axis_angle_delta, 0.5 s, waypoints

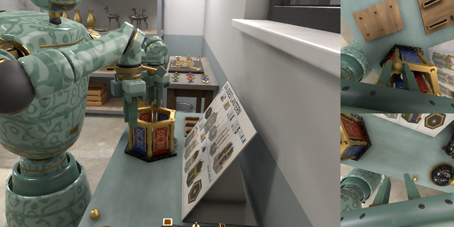R 469 -200 221, 0 0 -100, 64 -77 0, 32. L 444 133 154, 0 0 -100, 91 -42 0, 25. Base. Camera 709 -824 516, -19 91 -38, 98 22 3

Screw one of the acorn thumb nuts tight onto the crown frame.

right position: -0.1 0.0 0.0
left position: 0.0 0.0 -0.2; rotation: 0.00 0.04 1.00 2.3; gripper: 4.0
base: 0.0 0.0 0.0
